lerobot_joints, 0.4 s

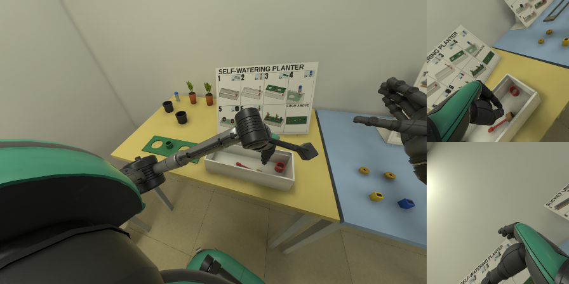R joints 39 53 -43 108 -117 -17 -109, 576 -101 285, 27 95 14, 86 -31 41, 96, tips 15 -12 123, 21 106 124, 4 106 125, -13 107 122, -28 104 102. L joints 39 32 -41 130 23 -100 50, 444 77 102, -2 -5 -100, -100 8 1, 0, tips 15 -42 124, 16 -55 125, 6 -44 74, -10 -41 65, -22 -39 59. Torso joints 228. Base. Head 32 38. Camera 134 46 481, 56 42 -71, 53 -84 -8
{"right_j1.pos": 39.4, "right_j2.pos": 53.0, "right_j3.pos": -42.8, "right_j4.pos": 107.6, "right_j5.pos": -117.4, "right_j6.pos": -16.9, "right_j7.pos": -109.4, "right_grip.pos": 100, "right_thumb_x.pos": 14.9, "right_thumb_y.pos": -12.0, "right_thumb_z.pos": 123.1, "right_index_x.pos": 21.1, "right_index_y.pos": 105.6, "right_index_z.pos": 124.2, "right_middle_x.pos": 3.9, "right_middle_y.pos": 106.3, "right_middle_z.pos": 125.3, "right_ring_x.pos": -12.6, "right_ring_y.pos": 106.7, "right_ring_z.pos": 121.6, "right_little_x.pos": -28.1, "right_little_y.pos": 104.4, "right_little_z.pos": 102.2, "left_j1.pos": 39.0, "left_j2.pos": 31.7, "left_j3.pos": -40.6, "left_j4.pos": 130.1, "left_j5.pos": 23.2, "left_j6.pos": -99.7, "left_j7.pos": 50.3, "left_grip.pos": 0, "left_thumb_x.pos": 15.0, "left_thumb_y.pos": -41.8, "left_thumb_z.pos": 124.3, "left_index_x.pos": 16.2, "left_index_y.pos": -54.7, "left_index_z.pos": 125.5, "left_middle_x.pos": 6.4, "left_middle_y.pos": -43.9, "left_middle_z.pos": 73.5, "left_ring_x.pos": -9.7, "left_ring_y.pos": -40.7, "left_ring_z.pos": 65.2, "left_little_x.pos": -21.7, "left_little_y.pos": -39.3, "left_little_z.pos": 59.5, "t1.pos": 228.0, "forward.pos": 0.0, "left.pos": 0.0, "turn_left.pos": 0.0, "pan.pos": 32.5, "tilt.pos": 38.5}

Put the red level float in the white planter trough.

{"right_j1.pos": 39.4, "right_j2.pos": 53.0, "right_j3.pos": -42.8, "right_j4.pos": 107.6, "right_j5.pos": -117.5, "right_j6.pos": -16.9, "right_j7.pos": -109.4, "right_grip.pos": 100, "right_thumb_x.pos": 14.9, "right_thumb_y.pos": -12.0, "right_thumb_z.pos": 123.1, "right_index_x.pos": 21.1, "right_index_y.pos": 105.6, "right_index_z.pos": 124.3, "right_middle_x.pos": 3.9, "right_middle_y.pos": 106.3, "right_middle_z.pos": 125.3, "right_ring_x.pos": -12.6, "right_ring_y.pos": 106.7, "right_ring_z.pos": 121.6, "right_little_x.pos": -28.1, "right_little_y.pos": 104.4, "right_little_z.pos": 102.2, "left_j1.pos": 26.1, "left_j2.pos": 38.7, "left_j3.pos": -25.6, "left_j4.pos": 132.3, "left_j5.pos": 35.0, "left_j6.pos": -84.5, "left_j7.pos": 50.7, "left_grip.pos": 10, "left_thumb_x.pos": 15.2, "left_thumb_y.pos": -29.5, "left_thumb_z.pos": 124.4, "left_index_x.pos": 15.5, "left_index_y.pos": -63.3, "left_index_z.pos": 125.6, "left_middle_x.pos": 6.4, "left_middle_y.pos": -43.9, "left_middle_z.pos": 74.7, "left_ring_x.pos": -9.7, "left_ring_y.pos": -39.7, "left_ring_z.pos": 65.8, "left_little_x.pos": -21.5, "left_little_y.pos": -39.3, "left_little_z.pos": 59.5, "t1.pos": 228.0, "forward.pos": 0.0, "left.pos": 0.0, "turn_left.pos": 0.0, "pan.pos": 32.5, "tilt.pos": 38.5}
